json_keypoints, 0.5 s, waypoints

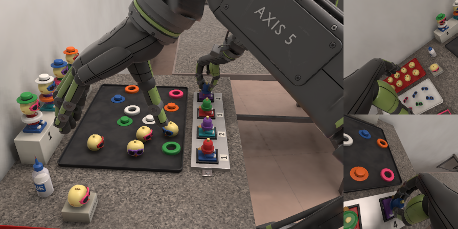R 357 -270 56, 5 -1 -100, 73 -68 4, 16, tips 15 30 124, 24 60 126, 6 62 125, -10 43 56, -22 42 51. L 498 308 302, 0 0 -100, -100 0 0, 96, tips 15 12 123, 21 -106 124, 4 -106 125, -13 -107 122, -28 -104 102. Base. Camera 398 653 530, 7 -84 -54, -100 -8 0
{"right": {"points": [351.8, -268.4, 176.3, 344.2, -257.6, 55.7, 370.5, -282.0, 57.2], "thumb": [14.6, 30.3, 124.0], "index": [23.8, 60.3, 125.9], "middle": [5.9, 61.9, 125.2], "ring": [-10.2, 43.0, 56.0], "little": [-21.9, 41.7, 50.9]}, "left": {"points": [498.3, 307.6, 422.4, 440.1, 307.7, 302.5, 556.1, 307.7, 302.3], "thumb": [15.0, 12.0, 123.1], "index": [21.1, -105.6, 124.2], "middle": [4.0, -106.2, 125.3], "ring": [-12.6, -106.9, 121.5], "little": [-28.1, -104.4, 102.2]}, "base": [0.0, 0.0, 0.000]}

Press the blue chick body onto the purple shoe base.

{"right": {"points": [353.1, -269.1, 173.8, 344.1, -257.4, 53.3, 371.8, -282.7, 54.6], "thumb": [14.6, 28.1, 124.0], "index": [23.9, 62.5, 125.9], "middle": [5.9, 64.0, 125.2], "ring": [-10.6, 42.5, 55.7], "little": [-21.2, 40.9, 51.6]}, "left": {"points": [498.1, 307.5, 422.4, 440.0, 307.5, 302.4, 556.0, 307.6, 302.3]}, "base": [-0.1, -0.4, 0.000]}
